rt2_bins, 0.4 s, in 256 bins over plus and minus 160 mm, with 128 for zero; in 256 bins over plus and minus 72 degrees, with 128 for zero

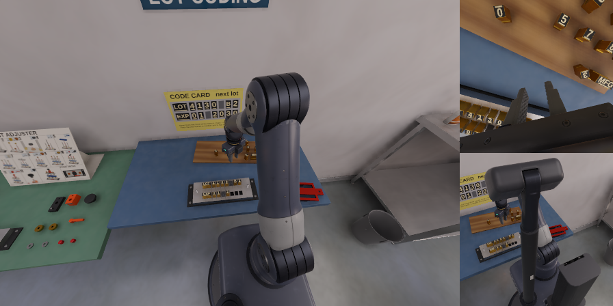R 497 74 89, -1 0 -100, 58 -82 -1, 30. Base. Head -6 50. Camera 17 145 713, 63 -7 -77, -11 -99 0

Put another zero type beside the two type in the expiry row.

0 208 104 122 128 128 69 185 128 128 128 128 128
